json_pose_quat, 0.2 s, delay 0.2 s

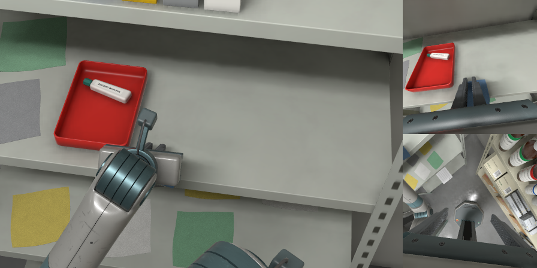R 441 43 271, 0 0 -100, 0 -100 0, 128. L 667 508 27, 50 51 -70, 71 -70 0, 13. Camera 305 -107 997, 37 49 -79, 80 -59 1
{"right": {"position": [0.441, 0.043, 0.271], "rotation": [0.001, 1.000, -0.001, -0.001], "gripper": 0.128}, "left": {"position": [0.667, 0.508, 0.027], "rotation": [0.151, -0.850, -0.357, -0.358], "gripper": 0.013}}

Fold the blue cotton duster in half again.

{"right": {"rotation": [0.000, 1.000, -0.001, 0.000]}, "left": {"position": [0.667, 0.507, 0.021], "gripper": 0.010}}
